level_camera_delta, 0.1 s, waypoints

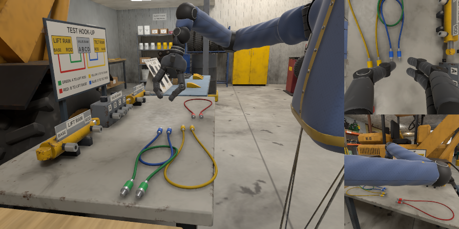R -30 194 1004, -27 93 -26, -95 -22 21, 27, tips 0 -26 176, 15 24 178, -15 24 178. Base. Camera 354, -1 27 96, 100 2 0

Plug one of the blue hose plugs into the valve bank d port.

R490527482516495486499t500499500i500500500m500500500 B500500500
